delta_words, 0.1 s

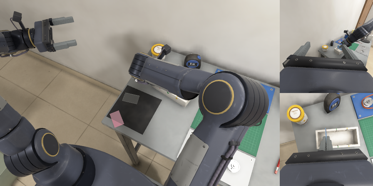R 40 678 476, 34 85 41, 77 0 -64, 1. L -288 489 563, 97 7 24, 24 3 -97, 110. Camera 751, -7 86 51, 100 9 0

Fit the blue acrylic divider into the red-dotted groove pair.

R left 1 down 6 near 1 tipaway 1 tipright 1 close 1 L right 0 tipaway 0
